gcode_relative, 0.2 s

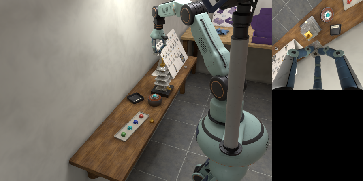R 479 -371 326, 7 3 -100, 91 41 8, 18, tips 0 -20 147, 9 4 142, -18 11 146. Base. Camera -67 991 961, 39 -74 -54, -90 -44 -5

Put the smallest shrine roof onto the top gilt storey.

G91 G1 X-2.0 Y-10.8 Z-1.2 A0.0 B0.2 C0.4 S3.0
